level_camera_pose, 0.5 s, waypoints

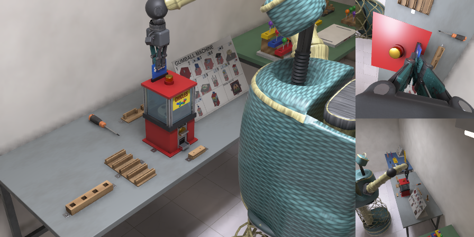R -77 832 1661, 1 100 -1, -73 1 69, 2. Base. Camera 1191, 0 55 83, 100 0 0
R481708665501600499427501569002 B500500500

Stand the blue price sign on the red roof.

R481710665501600499427502569000
